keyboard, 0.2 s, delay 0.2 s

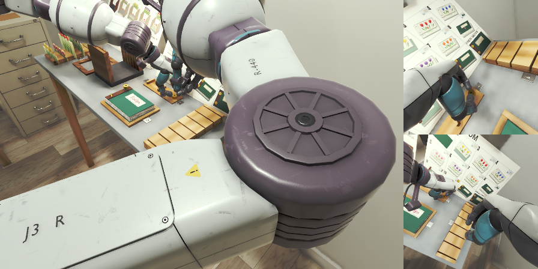R -32 387 601, -24 94 -24, 65 34 68, 14, tips 21 40 153, 34 75 154, 10 75 155. L -72 563 796, 1 100 -1, -96 1 -28, 4, tips 24 -39 133, 27 -72 135, 9 -54 86. Base. Camera 578, 4 69 72, 100 -6 0

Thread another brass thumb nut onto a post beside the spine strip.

R> a5 f3 w3 i2 q2 x10 thumb 0 5 0 index 0 -4 1 middle 0 -4 0 L> a1 r15 x4
